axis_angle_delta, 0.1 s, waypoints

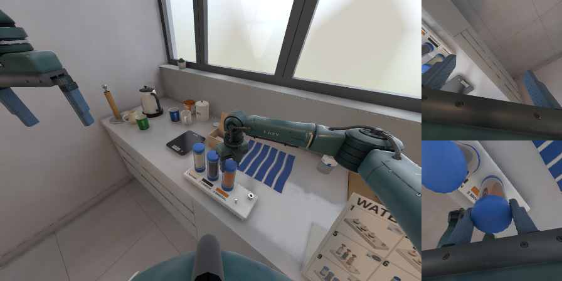R 498 -84 166, 0 1 -100, 38 -93 -1, 56. L 380 316 453, 0 0 -100, 0 100 0, 110. Base. Camera 116 -1 601, 79 -1 -62, -1 -100 0

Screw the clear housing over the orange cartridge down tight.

right position: -0.1 0.0 0.2; rotation: -0.89 -0.45 0.10 0.7; gripper: 4.6
left position: -0.1 0.0 0.1
base: 0.0 0.0 0.0
